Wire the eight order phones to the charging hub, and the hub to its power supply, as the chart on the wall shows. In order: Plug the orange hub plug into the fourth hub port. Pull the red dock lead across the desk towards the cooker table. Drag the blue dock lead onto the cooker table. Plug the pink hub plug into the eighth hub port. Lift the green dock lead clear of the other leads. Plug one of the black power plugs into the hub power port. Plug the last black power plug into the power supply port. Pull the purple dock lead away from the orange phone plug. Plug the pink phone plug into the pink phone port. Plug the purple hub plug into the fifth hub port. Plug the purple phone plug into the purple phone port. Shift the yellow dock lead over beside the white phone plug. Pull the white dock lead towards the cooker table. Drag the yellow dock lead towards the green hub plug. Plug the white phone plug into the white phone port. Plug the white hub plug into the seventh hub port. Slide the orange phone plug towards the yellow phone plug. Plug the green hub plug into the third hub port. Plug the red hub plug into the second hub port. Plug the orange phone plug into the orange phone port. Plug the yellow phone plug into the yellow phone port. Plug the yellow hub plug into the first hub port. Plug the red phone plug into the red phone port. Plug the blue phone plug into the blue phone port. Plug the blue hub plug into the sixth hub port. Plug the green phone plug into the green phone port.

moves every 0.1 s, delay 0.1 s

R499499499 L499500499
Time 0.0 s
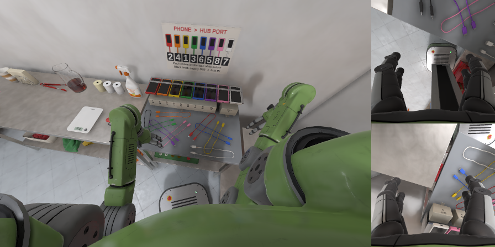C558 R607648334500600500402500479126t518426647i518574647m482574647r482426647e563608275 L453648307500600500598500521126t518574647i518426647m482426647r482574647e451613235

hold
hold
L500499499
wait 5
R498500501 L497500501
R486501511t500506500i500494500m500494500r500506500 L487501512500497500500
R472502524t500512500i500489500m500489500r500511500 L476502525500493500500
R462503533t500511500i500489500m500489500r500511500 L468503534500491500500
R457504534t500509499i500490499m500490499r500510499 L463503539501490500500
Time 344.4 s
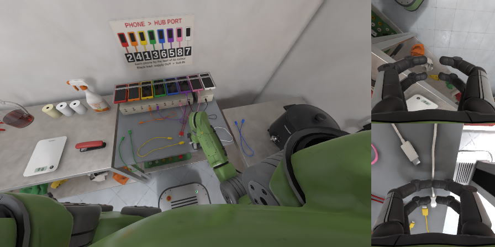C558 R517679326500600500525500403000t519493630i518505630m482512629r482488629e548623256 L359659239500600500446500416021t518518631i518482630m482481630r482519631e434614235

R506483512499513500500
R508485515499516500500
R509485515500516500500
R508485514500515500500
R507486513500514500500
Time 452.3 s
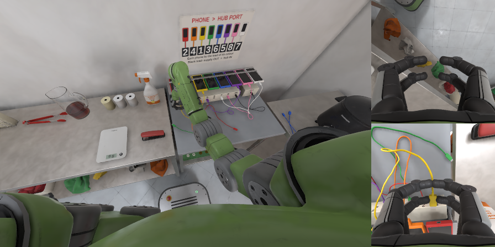C558 R494652376501600498401501488000t519493631i518504631m482513630r482486630e524610310 L359660238500600500446500416021t518518631i518482630m482481630r482519631e434616234

R500532514
R503544503
R504544500
R503542500
R503537500
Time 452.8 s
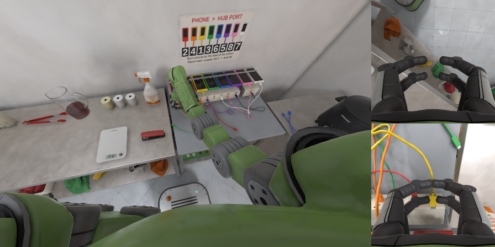C558 R492667384500600499402500479000t519493631i518504631m482513630r482486630e522612314 L359660238500600500446500416021t518518631i518482630m482481630r482519631e434616234

R503522500
hold
R503500500
hold
hold
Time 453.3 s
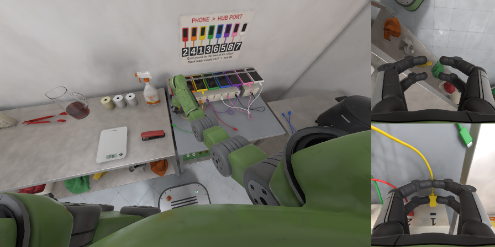C558 R492678384500600500402500479000t519493631i518504631m482513630r482486630e523615313 L359660238500600500446500416021t518518631i518482630m482481630r482519631e434616234

hold
R499500507
R497500514
R498499513
R499499509
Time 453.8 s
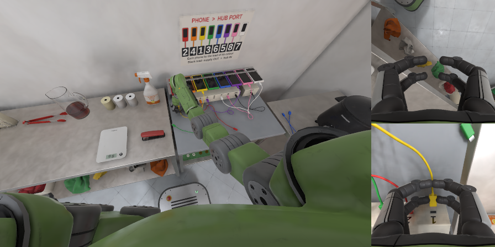C558 R491678388500600500402500479000t519493631i518504631m482513630r482486630e522611317 L359660238500600500446500416021t518518631i518482630m482481630r482519631e434616234

R499497507
R499495507
R499495509
R499495511
R499495510
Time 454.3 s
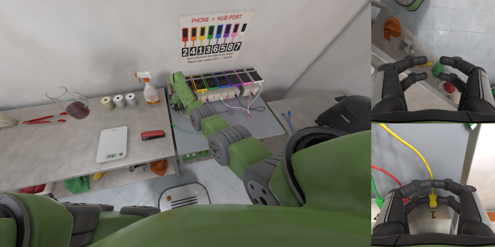C558 R490678392500600499402500480000t519493631i518504631m482513630r482486630e520604322 L359660239500600500446500416021t518518631i518482630m482481630r482519631e434616235

hold
hold
hold
R501496501
R501496498i500467466m500466470
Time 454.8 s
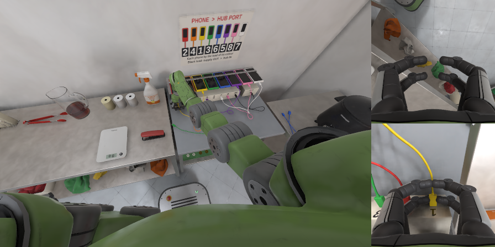C558 R490678393500600499402500480000t519493631i518504631m482513630r482486630e520602324 L359660239500600500446500416021t518518631i518482630m482481630r482519631e434616235

R501497497t500517484i500475477m500473479r500528479
Rt500501495i500496493m500490493r500511493
Rt500489499i500513500m500505500r500496500
Rt500487500i500516500m500507500r500494500
Rt500488501i500517502m500508500r500494500
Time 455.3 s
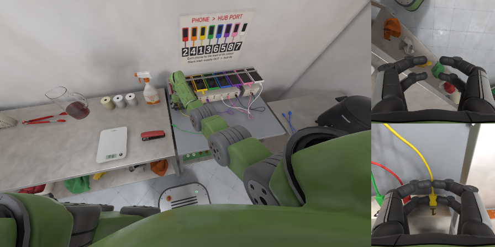C558 R491677392500600500402500480000t519490629i518506629m482513630r482485631e521605320 L359660238500600500446500416021t518518631i518482630m482481630r482519631e434616234

Rt500496501i500508501
Ri500502500m500501500r500499500
Ri500499500
Rt500501500
Ri500499500
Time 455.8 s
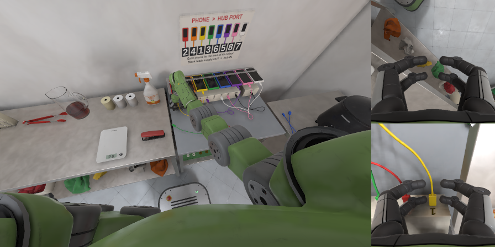C558 R491677392500600500402500479025t519480631i518520630m482520630r482480631e521605321 L359660238500600500446500416021t518518631i518482630m482481630r482519631e434616234

R501499500
R501498499
R502495496
R503489493
R504479488
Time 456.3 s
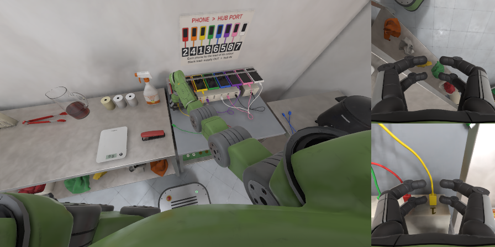C558 R491676391500600500402500479023t519481631i518520630m482519630r482480631e521606320 L359660238500600500446500416021t518518631i518482630m482481630r482519631e434616234

R504470483
R505461480
R507454480499498499500
R517457480499492499500
R528468481499484499500t500502500i500497500m500498500r500503500
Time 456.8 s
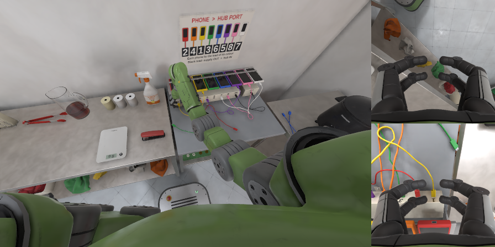C558 R493656382500600501403500477023t519481631i518520630m482519630r482480631e523612313 L359660238500600500446500416021t518518631i518482630m482481630r482519631e434616234

R541487484498475500500t500505500i500495500m500495500r500505500
R551503487498468499500i500495500r500505500
R555511489498465499500t500504500i500495500m500495500r500505500
R555512490499464499500t500503500i500495500m500495500r500505500
R555513490499464499500t500503500i500495500m500495500r500505500
